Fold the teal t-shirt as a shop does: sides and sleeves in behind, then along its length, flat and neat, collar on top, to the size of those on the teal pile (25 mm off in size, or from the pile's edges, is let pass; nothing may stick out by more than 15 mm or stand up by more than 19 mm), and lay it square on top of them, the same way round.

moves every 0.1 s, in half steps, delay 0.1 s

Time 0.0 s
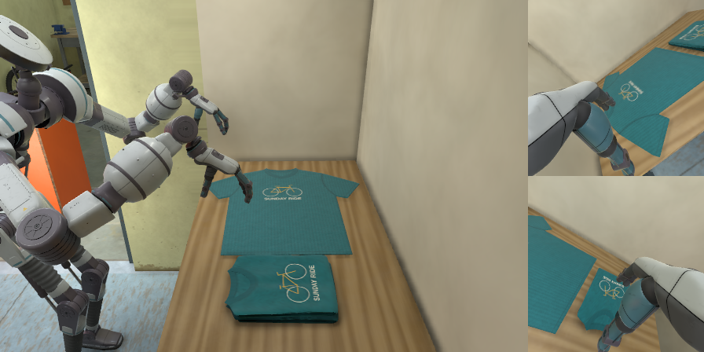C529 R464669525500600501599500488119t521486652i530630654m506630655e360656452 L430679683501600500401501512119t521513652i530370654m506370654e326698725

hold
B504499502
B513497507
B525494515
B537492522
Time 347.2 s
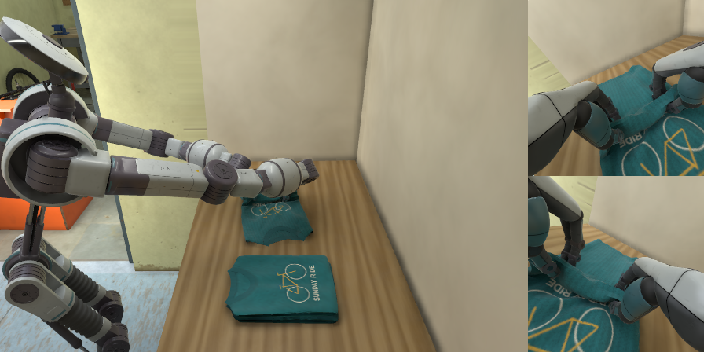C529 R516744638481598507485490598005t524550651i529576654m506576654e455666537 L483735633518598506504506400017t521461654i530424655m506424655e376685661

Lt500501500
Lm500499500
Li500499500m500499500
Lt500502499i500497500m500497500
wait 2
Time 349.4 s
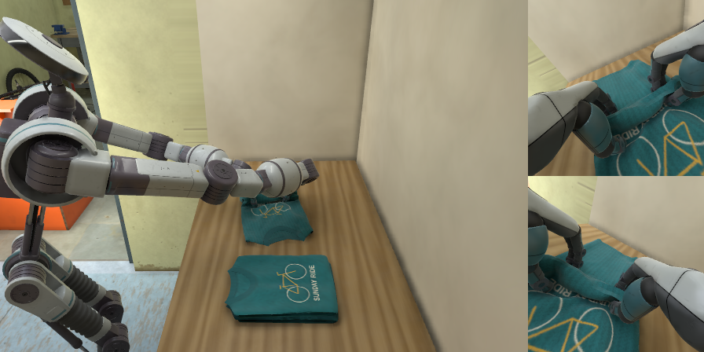C529 R516744638481598507485490598005t524550651i529576654m506575654e455666537 L483743634518598506504506400047t521476653i530409654m506408654e375689659

L500508500t500498500i500501500m500501500
Lt500496500i500502500
L502506501502500501500t501488499i500507499m500503500
Lt502478496i499513498m500507499
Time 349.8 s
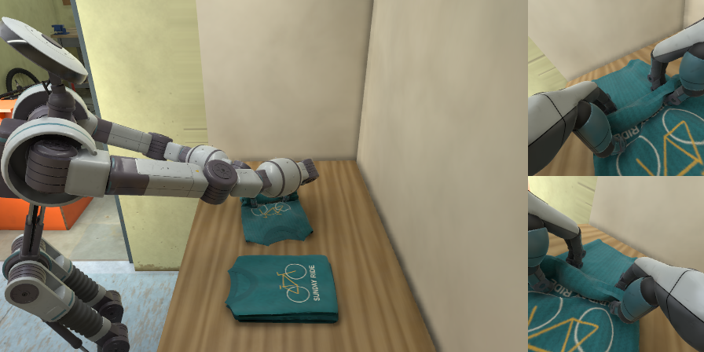C529 R516744638481598507485490598005t524550651i529576654m506575654e455666537 L483743633518598506504506400042t522473653i530411654m506409654e375689659

Lt502471492i499518495m500510497
L500506500503500499500t502475493i499516496m500511498
Lt501484495i500512497m500510498
L500502500502500501500e505494503
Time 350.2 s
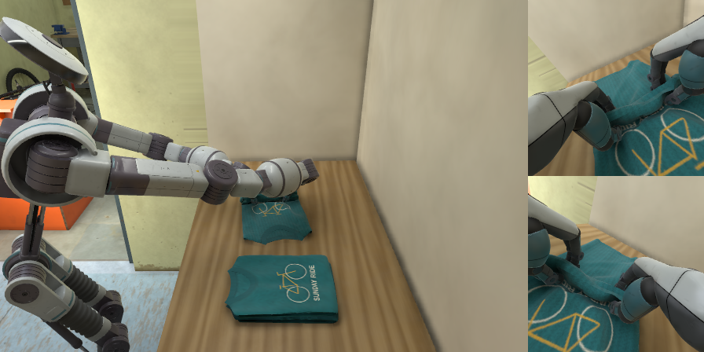C529 R516744638481598507485490598005t524550651i529576654m506575654e455666537 L483744633518598508504507400007t523450648i529425651m506419652e375689659

L500502500502498501500t501488496i500511497m500507499
L500502500503498499500t501486495i500512497m500506499
L500502500503500499500t501487496
Lt501489497i500510498m500505500
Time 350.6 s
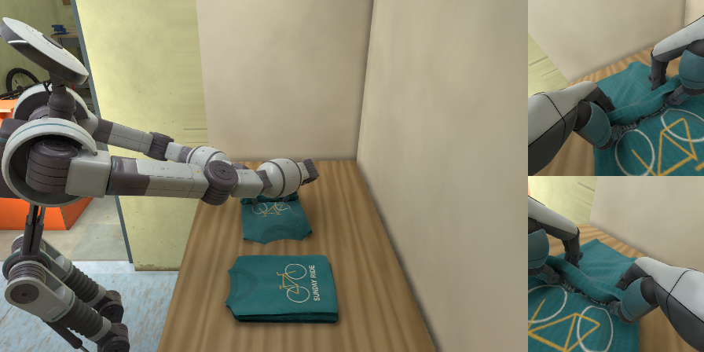C529 R516744638481598507485490598005t524550651i529576654m506575654e456666537 L483744633518598510505509401005t523450649i530426653m506424652e376688659

Lt500492498i500509498m500504500
Lt500491498m500504500
Lm500504499
Lt500488496i500511497m500505499
Lt501482493i500516495m500508498
Lt501481492i499517494m500508497
Lt501480492i499517494m500508497
Lt501479492i499517494m501508497
Li500518493
